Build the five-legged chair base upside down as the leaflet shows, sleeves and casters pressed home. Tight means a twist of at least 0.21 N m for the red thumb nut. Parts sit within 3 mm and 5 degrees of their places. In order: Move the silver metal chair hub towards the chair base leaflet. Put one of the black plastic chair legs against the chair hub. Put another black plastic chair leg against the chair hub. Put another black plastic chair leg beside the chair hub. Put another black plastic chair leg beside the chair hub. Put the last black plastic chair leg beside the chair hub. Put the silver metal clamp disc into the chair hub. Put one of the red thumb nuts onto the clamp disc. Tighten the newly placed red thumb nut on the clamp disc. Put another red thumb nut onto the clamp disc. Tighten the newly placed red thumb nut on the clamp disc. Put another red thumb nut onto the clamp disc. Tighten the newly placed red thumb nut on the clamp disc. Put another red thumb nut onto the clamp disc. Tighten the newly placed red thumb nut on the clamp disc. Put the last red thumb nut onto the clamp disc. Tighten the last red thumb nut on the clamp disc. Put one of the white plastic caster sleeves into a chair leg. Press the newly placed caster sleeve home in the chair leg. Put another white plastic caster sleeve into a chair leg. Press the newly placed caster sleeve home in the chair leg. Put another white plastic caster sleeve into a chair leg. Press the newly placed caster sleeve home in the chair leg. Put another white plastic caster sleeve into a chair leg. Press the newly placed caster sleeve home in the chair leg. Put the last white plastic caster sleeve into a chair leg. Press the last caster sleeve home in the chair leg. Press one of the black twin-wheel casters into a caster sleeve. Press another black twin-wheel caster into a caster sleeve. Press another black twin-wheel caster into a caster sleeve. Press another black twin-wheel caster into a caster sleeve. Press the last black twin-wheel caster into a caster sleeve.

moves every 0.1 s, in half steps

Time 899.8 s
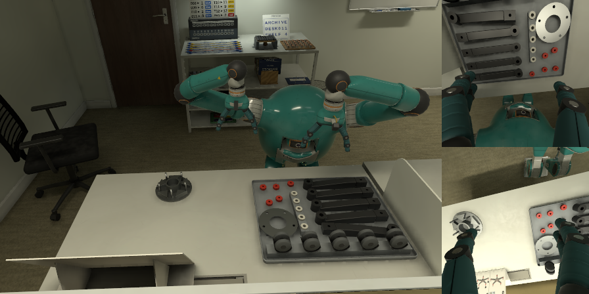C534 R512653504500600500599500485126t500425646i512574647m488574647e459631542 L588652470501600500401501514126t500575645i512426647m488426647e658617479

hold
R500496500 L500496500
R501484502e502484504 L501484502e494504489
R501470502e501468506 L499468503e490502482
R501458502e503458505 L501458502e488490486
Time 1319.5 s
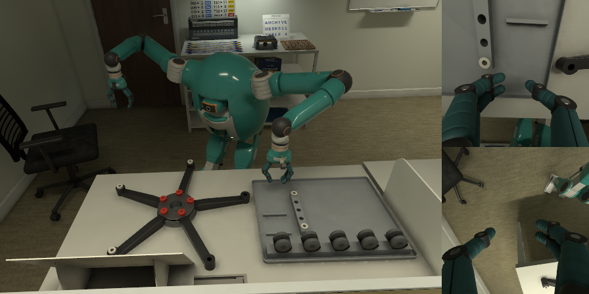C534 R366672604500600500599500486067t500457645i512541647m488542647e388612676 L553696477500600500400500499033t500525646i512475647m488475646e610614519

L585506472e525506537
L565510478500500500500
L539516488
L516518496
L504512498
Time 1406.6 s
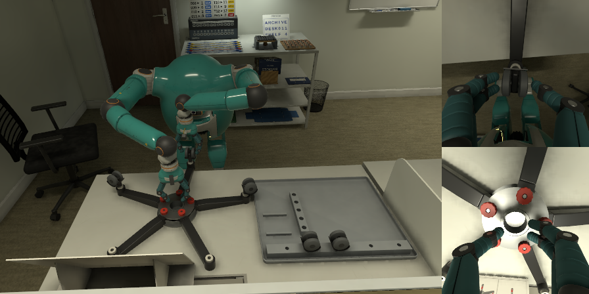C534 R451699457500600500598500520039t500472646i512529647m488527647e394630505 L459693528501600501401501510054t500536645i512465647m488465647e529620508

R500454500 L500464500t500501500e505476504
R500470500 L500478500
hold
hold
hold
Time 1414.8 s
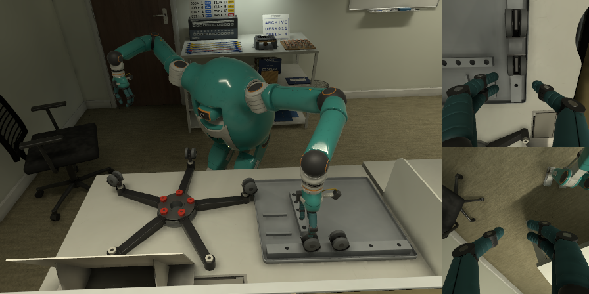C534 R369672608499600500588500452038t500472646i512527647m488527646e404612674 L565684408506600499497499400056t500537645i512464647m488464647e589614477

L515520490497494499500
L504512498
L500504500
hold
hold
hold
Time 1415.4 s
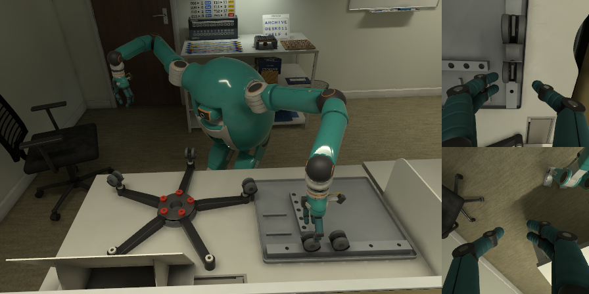C534 R369672608499600500588500452038t500472646i512527647m488527646e404612674 L567687406507600498500498400056t500537645i512464647m488464647e589614476

L506522506504498500500
L512542509506496499500
L511546508
L506540503
L501532502
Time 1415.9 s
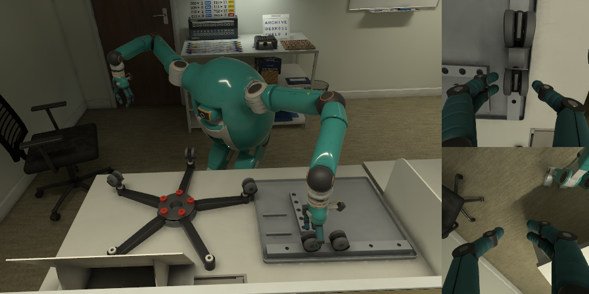C534 R369672608499600500588500452038t500472646i512527647m488527646e404612674 L569697408507600501502501400056t500537645i512464647m488464647e588616475

L500524500
L500514500502500499500
hold
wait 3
Lt500496500i500504500m500504500
Lt500495500i500505500m500505500
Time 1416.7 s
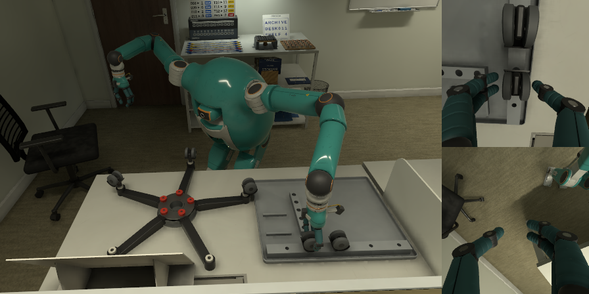C534 R369672608499600500588500452038t500472646i512527647m488527646e404612674 L569700408508600502502501400056t500537645i512464647m488464647e587617474

Li500505500m500505500
Lt500495500i500505500m500505500
Lt500495500i500506500m500505500
Lt500495500i500506500m500505500
Lt500495500i500506500m500505500
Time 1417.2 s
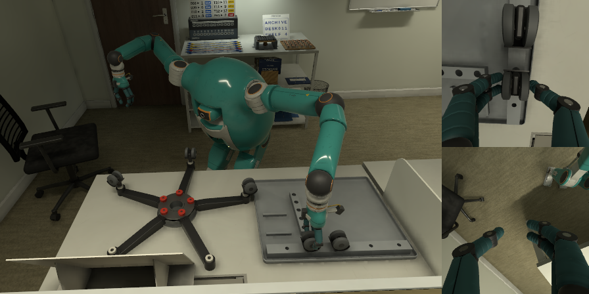C534 R369672608499600500588500452038t500472646i512527647m488527646e404612674 L569700408508600502502501400041t500530645i512472647m488472647e587617474

Lt500494499i500506499m500505499
Lt500478493i500517495m500516495
Lt500465484i500527489m500527490
Lt500461480i500531487m500530488
Lt500461480i500532487m500531488
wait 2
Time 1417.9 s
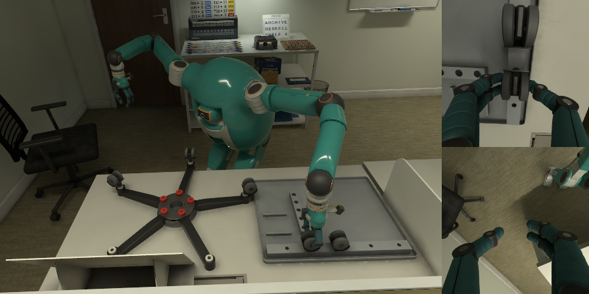C534 R369672608499600500588500452038t500472646i512527647m488527646e404612674 L569700408508600502502501400036t500527645i512474647m488473646e587617474

L500478500
L497458499
L496448500
L495450498501498502500
L488456495499490503500
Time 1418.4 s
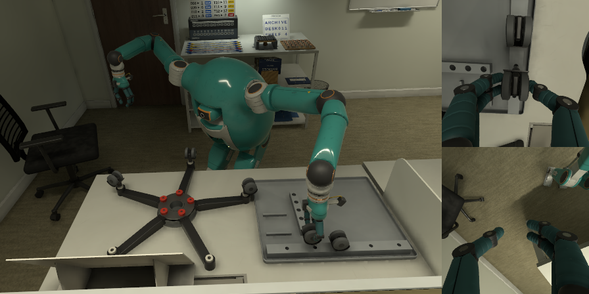C534 R369672609499600500588500452038t500472646i512527647m488527646e404612674 L568690408507600502502501400036t500527645i512474647m488473646e588615476

L482466492498482501500
L475474488498474501500
L469480485498470501500
L470482482498470501500
L474484485498474501500
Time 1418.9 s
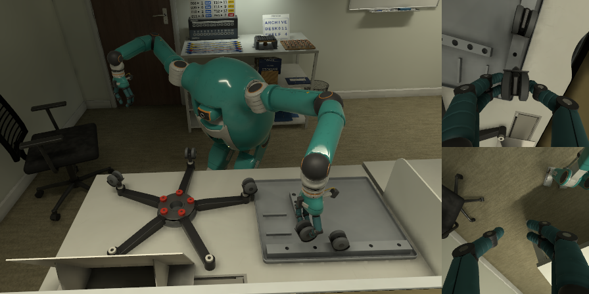C534 R369672608499600500588500452038t500472646i512527647m488527646e404612674 L562682404506600501526500403036t500527645i512474647m488473646e585615473

L482490492498480501500
L488494495498488501500
hold
hold
L500498500
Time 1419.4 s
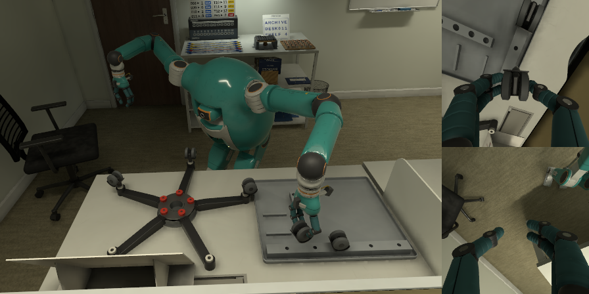C534 R369672608499600500588500452038t500472646i512527647m488527646e404612674 L559681403505600501536499407036t500527645i512474647m488473646e584616471

hold
hold
hold
B501499499
B504495495
B509489489
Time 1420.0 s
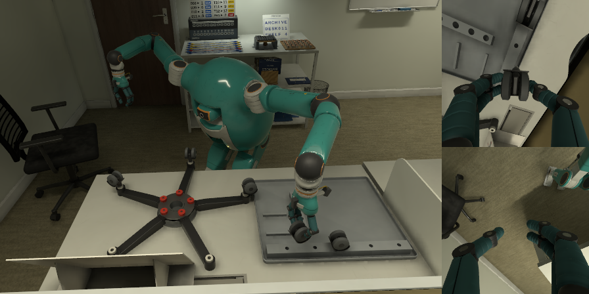C534 R368671610499600500587501451038t500472646i512527647m488527646e404612675 L555681402505600500534499406036t500527645i512474647m488473646e582616471

B513483483
B517478478
B521474474
B524471470
B525468467
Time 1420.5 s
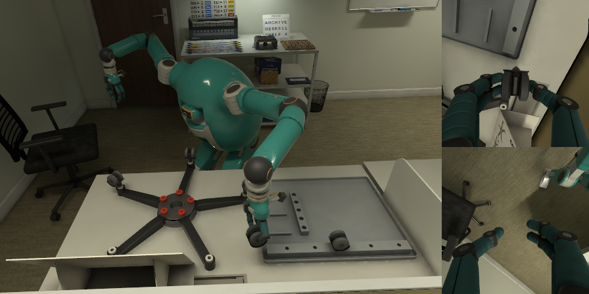C534 R352672624499600500582501443038t500472646i512527647m488527646e396612684 L519681399505600500525499403036t500527645i512474647m488473646e555616465

B527465465
L501498502500498500500 B528464464
B528464463
L500500500 B527464464
B526466466
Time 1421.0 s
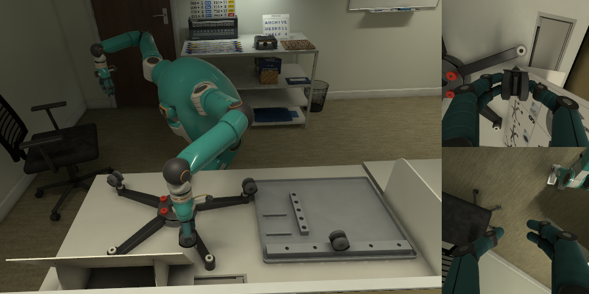C534 R335672644499600500574500433038t500472646i512527647m488527646e385612700 L472681400505600500514499401036t500527645i512474647m488473646e513616461

B524469468
B522472471
B519476476
B515481481
B511487486
